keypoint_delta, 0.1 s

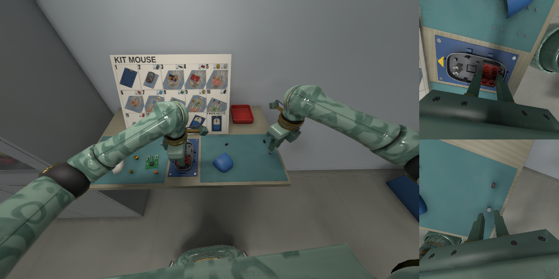R 250 435 323, 0 100 0, 86 0 52, 22. L -101 452 276, 0 100 0, 2 0 -100, 30. Base. Head -6 51. Camera 486, 0 77 63, 100 0 0

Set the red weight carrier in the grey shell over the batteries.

R500500500 L500500500500501493500501505 B500500500
